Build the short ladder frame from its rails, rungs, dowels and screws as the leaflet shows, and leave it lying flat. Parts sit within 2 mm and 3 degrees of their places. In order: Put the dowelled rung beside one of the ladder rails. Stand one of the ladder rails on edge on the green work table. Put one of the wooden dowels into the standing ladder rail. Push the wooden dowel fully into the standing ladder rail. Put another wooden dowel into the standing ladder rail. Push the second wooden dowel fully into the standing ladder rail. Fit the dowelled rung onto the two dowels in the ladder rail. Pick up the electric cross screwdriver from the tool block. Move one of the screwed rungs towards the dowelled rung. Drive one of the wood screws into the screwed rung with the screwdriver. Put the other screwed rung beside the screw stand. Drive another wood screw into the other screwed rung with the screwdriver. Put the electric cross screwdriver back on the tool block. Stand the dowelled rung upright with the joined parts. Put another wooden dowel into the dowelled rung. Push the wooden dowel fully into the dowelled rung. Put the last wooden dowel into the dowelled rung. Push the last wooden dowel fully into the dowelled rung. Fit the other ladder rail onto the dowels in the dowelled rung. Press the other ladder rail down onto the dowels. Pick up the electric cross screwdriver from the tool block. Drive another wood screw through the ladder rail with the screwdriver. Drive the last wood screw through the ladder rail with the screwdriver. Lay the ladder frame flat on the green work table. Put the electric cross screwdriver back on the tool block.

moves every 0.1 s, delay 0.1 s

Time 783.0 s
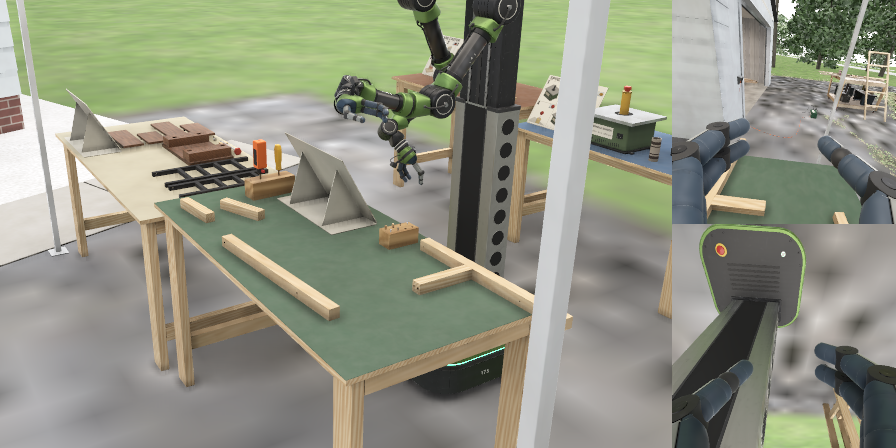C522 R579740978530594517436506577059t500461645i512538646m488537646e615643999 L527625779556513418418499443066t500542646i512459647m488459647e585635875

B500466500
B500471500
B500476500
B500481500
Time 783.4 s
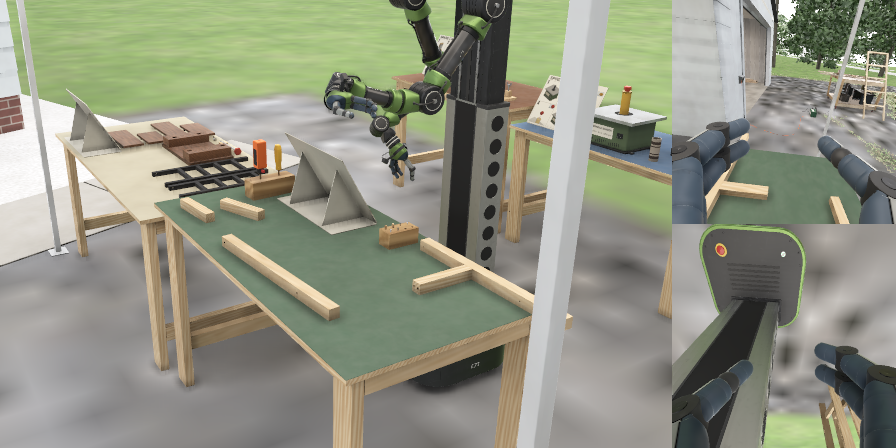C522 R572740989530594517436506577059t500461645i512538646m488537646e609643999 L520625790556513418418499443066t500542646i512459647m488459647e578635885

B500485500
B500490500
hold
B500497500
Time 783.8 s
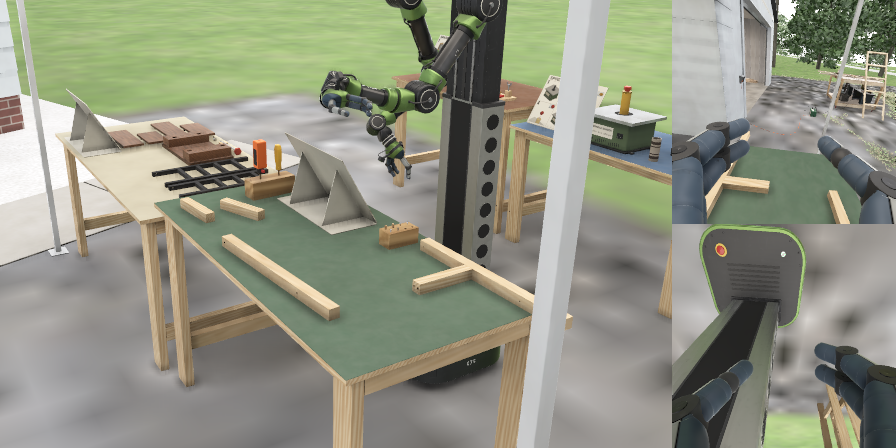C522 R570740992530594517436506577059t500461645i512538646m488537646e606643999 L518625794556513418418499443066t500542646i512459647m488459647e576635889

B500494500
B500489500
B500484500
B500478500
